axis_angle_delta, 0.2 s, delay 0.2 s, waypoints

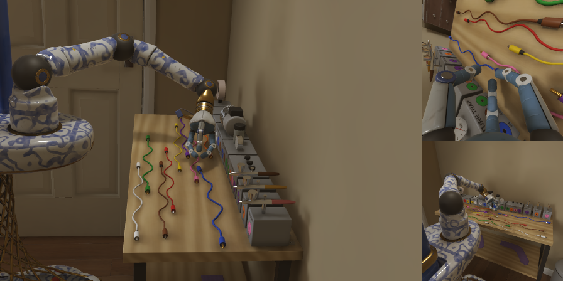R 569 -23 57, -13 -76 -64, 12 63 -77, 23, tips 0 -32 147, 11 7 147, -12 6 146. Base. Camera 405 -1501 660, 13 93 -35, 99 -11 6

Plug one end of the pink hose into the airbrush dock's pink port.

position: 0.3 1.5 0.0; rotation: 0.01 0.07 -1.00 1.1; gripper: 2.3; thumb: 0.0 0.0 0.0; index: 0.0 0.0 0.0; middle: 0.0 0.0 0.0
base: 0.0 0.0 0.0
